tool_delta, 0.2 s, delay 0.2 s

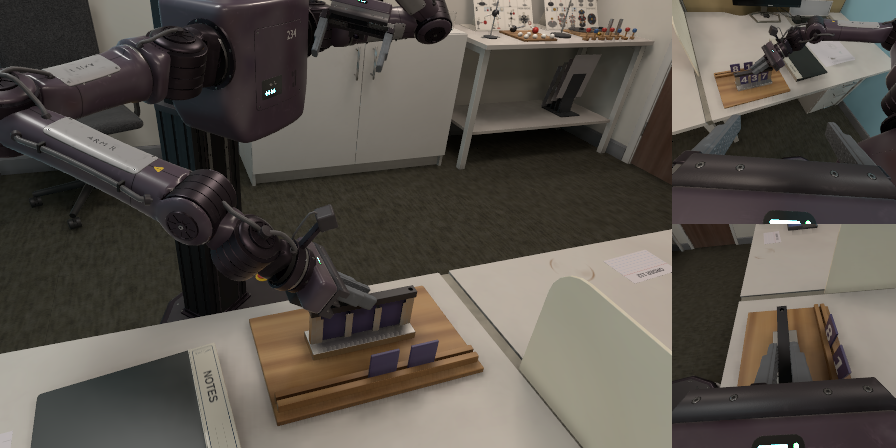R 68 477 546, 77 57 27, 33 0 -94, 15. L 35 222 913, -21 61 -76, -98 -13 17, 110. Base. Camera 575, 3 54 84, 100 -6 0

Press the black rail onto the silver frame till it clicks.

R504501496500498500485 L501500500 B500500500
